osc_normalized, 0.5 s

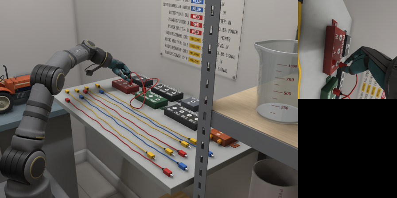R 585 219 54, 33 -65 -69, 90 44 1, 0, tips 11 30 105, 13 49 106, 5 38 53. Base. Camera -134 -864 511, 56 73 -39, 80 -61 0

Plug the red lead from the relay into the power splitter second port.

[-0.011, 0.004, -0.046, 0.000, 0.000, 0.000, 1.00, 0.015, 0.070, -0.040, 0.014, -0.063, -0.044, 0.000, 0.000, 0.000, 0.000, 0.000, 0.000]
